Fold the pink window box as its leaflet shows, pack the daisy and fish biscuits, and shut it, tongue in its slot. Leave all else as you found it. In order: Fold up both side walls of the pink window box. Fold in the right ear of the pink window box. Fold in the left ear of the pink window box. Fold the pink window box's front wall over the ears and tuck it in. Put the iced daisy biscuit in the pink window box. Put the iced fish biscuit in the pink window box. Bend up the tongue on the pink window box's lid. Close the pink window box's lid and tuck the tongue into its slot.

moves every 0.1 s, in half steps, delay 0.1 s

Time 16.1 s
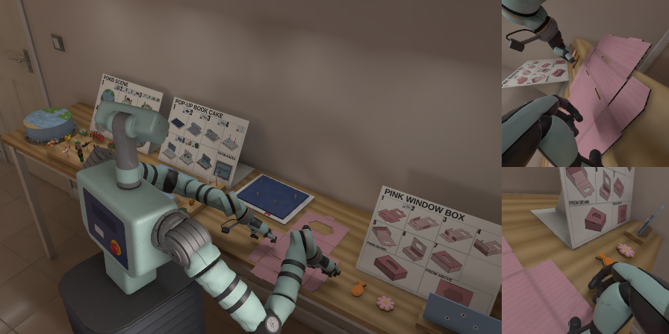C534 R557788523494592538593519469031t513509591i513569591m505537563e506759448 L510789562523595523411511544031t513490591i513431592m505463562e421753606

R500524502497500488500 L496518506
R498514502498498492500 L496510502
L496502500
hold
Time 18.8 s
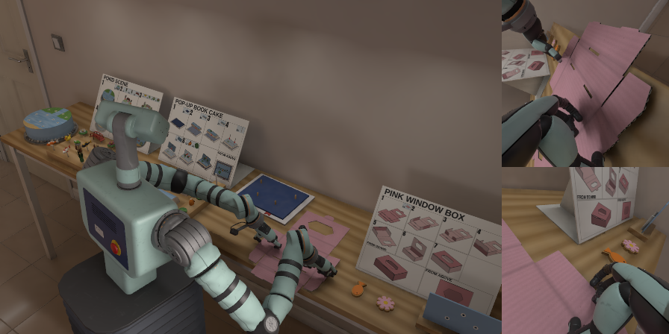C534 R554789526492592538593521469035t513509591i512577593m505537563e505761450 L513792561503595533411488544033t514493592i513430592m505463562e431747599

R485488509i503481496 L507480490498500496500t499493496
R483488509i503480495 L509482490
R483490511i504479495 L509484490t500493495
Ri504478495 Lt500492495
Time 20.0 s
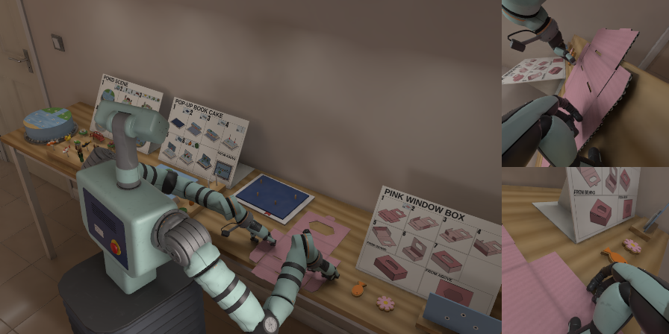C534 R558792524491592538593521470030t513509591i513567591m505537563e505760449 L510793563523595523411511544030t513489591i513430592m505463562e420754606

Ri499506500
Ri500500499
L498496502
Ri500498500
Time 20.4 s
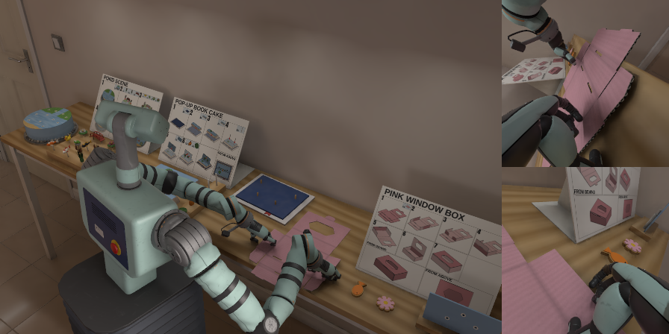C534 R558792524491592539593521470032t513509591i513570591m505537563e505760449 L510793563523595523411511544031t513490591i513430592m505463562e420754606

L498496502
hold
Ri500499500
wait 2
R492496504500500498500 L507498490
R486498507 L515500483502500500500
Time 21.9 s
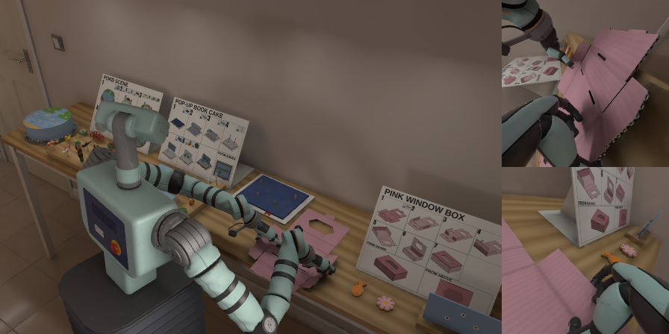C534 R554789527499593537594514469032t513509591i512572592m505537563e504762450 L515791559516595526410503544032t513491591i513430592m505463562e427750601

R494494504 L498494500500500498500
R485486509502500504500i501495499m500500499 L502484498498502496500
R475476517504500508500i501495499 L508474494496502494500
R473474521503500510500i501494499 L513472489495500488500
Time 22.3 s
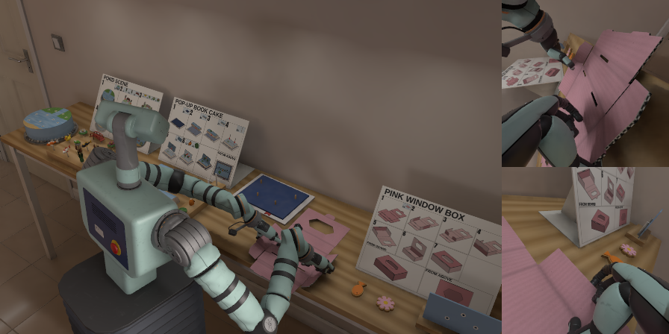C534 R552787528496593538594516469033t513509591i512572591m505537562e504762452 L516788559519595525411506545033t512492591i513430592m505463562e427749602

R473480519503500512500m500499500 L517476485493500484500
R473488519503500512500i501493499 L519482483489500479500t501497499
R475498519503500512500t500502500i501496500 L519486481485500473500t501497499i500502500
R479502517507498520500i501496500m500501501 L517492483485500471500t501495499
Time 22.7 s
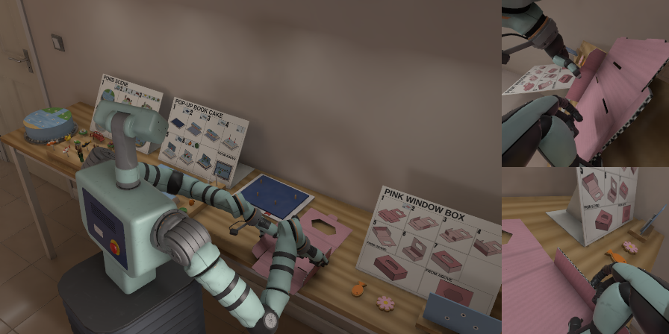C534 R547784532489591540592525469031t513510591i513570591m505536562e505763456 L521784556534593518413523544032t512492591i513431592m505463562e426752601

R483498517511498527500t500504500i501495500m500501499 L515496485485500471500t501491499i501508499m500500498
R483500515509500524500i500495500m500500498 L511500487487500475500t501485497i502513496m500500497
R479508515507500520500t500504499i501492500m500500498 L511506487491500480500t502483497i502513496
R479518517t500504499i501491500m500500498 L513512487t503482496i502511496m500500497
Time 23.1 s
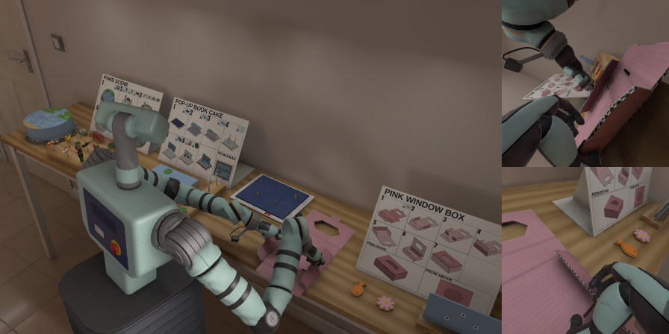C534 R544784534476586545587540471028t513513591i513571590m505537561e506763457 L524785553548587510418540541023t512488591i514441589m505463560e422757599

R479526517500498502500m500500498 L513518485500500500500t503482496
R477532519498498496500t500503500i501491501 L515520485502500506500i500504500m500500497
R477536517498500492500t500503500i500493502m500500499 L515524489504498508500t505479493i501507499
R481528513t500504499i500494503m500500499 L510518493504500506500t504503503i498492505m500502504
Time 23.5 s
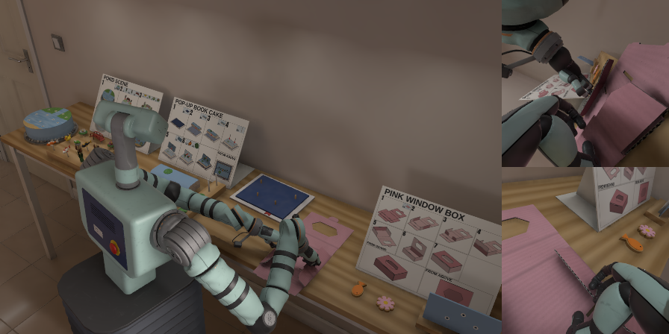C534 R542787536478587544588537470021t513517590i514564586m505537559e504765459 L526788551548587511418540541008t510477587i516449587m505463557e423758595

R485520509500498502500t500504499 Lm500502504
R487520509t501504499i500493505m500500499 Lt506507507i498489504
Rt501504499i500492504 Lt507507507i499496501m500499503
Rt501504499i500492504m500500499 Lt509507507
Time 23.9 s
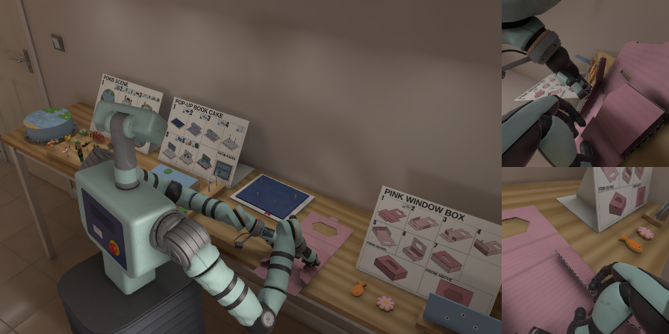C534 R542788536480588543589535470015t514522589i515562585m505537557e503766459 L527789550546588512417537542012t509477586i514440592m505465561e425757594

R485514509t500504499i500491504 L502508500t510507507i500501499
R494496504503498512500t500504499 L492494506496498496500t511507507
R502478496505498516500t501504499i501490503m500500499 L481476513495498490500t511507508i500501500
R517472487504500508500t501505499i501491501 L471470520t509506505
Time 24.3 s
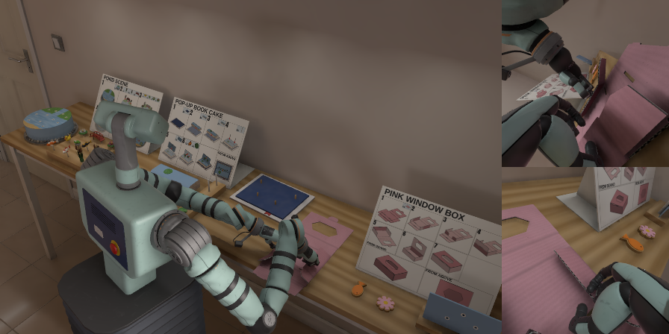C534 R542786536475586545587540472006t514527588i515555588m505537557e505765459 L525786552548587510418540541018t517483592i514441591m505464563e423759596

R529472476500500498500t500493503i499505504m500500505 L463472526500500500500t504503503e478494539
R534480472496500492500i498509504 L458484528504500508500t503500500
R532486472495500486500i498511504m500500505 L463490526507500514500t496497498
R517474485495500484500 L479474515509500517500t493495497
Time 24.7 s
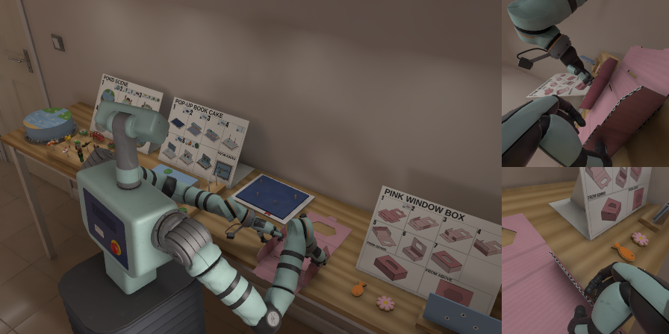C534 R550782531479588543589535471015t514521591i514560592m505536561e507762455 L518783557544589513416535542020t521485594i514441592m505464563e419757604

R502460496495498480500t500497500i500502500 L496460504507498516500t493494497i500503500
R496466500494478470500i500500499 L510468499501490516500t496494498i500504500
R494478498490458459500t500497500i500500499 L524486499497480516500t499493499i501505500
R494486494490450455500t500497500i500501500 L544496506497474514500t500492500i501505500
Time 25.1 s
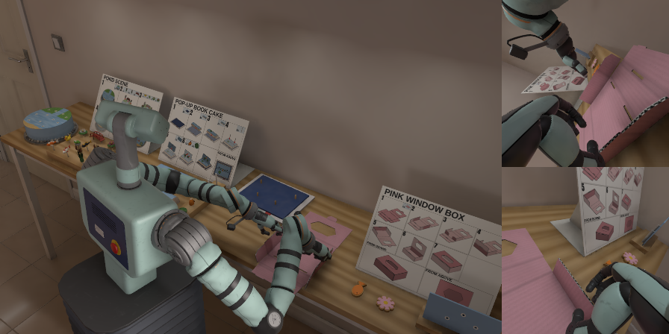C534 R551776530494593536598513485018t514518591i514562592m505536562e507760451 L520777558532593517410524536011t514478591i514445592m505464563e426751602

R494488492492448456500i500502500 L560500509497474514500t500498500i501505500
R497490486492446456500t499496500i499503500 L577504512495474514500t500499500i500505500e567444447
R499492482490446455500t500498500i500502500 L583506514495476512500t500500499i500505500e573420448
R501494480490448455500t499496500i500504500 L552500511498486506500t500498500i500505500e546442464
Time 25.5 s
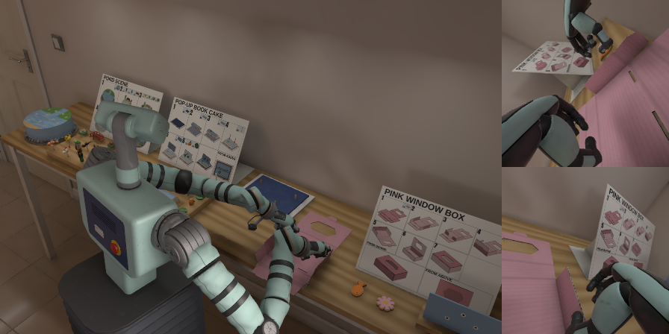C534 R551775527513595530594479526023t514515591i513564592m505536562e503754437 L536779560517597519402514517004t515474591i515451592m505464563e440739591

R501494476492448456500i500502500 L514494505t500497500i501506500
R499494472492448456500t499495500i499504499 L498494504t500496500i501506499
R502496470492450458500 Lt500496500
R501498480497470474500 Lt500496499
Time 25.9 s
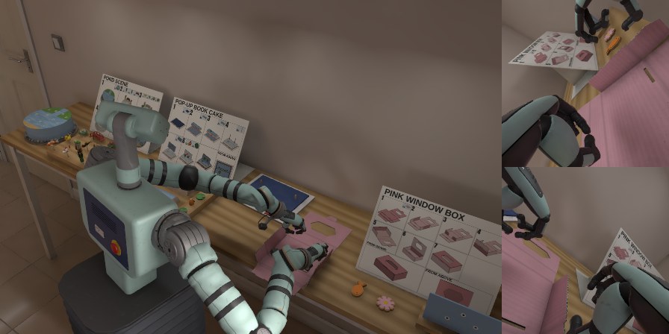C534 R553774521532589532566455560030t513510591i513568591m505536562e499742423 L538779561517597518402514515000t515470591i516457592m505464563e441737590

R500500494500490492500i500501500 Lt500496500
R500498500 Lt500496500
Lt500496500
Lt500500499
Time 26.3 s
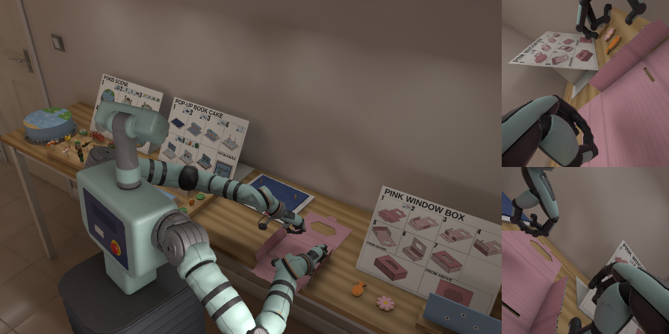C534 R553774520533588534561453563031t513509591i513569591m505536562e498740422 L538779561517597519402514515000t514467591i516457592m505464563e441737589

Lt501495497i501506497m500500499
L494496498t502488492i502512492m500500497
Lt503482488i504516487
Lt503481487i504516486m500500497
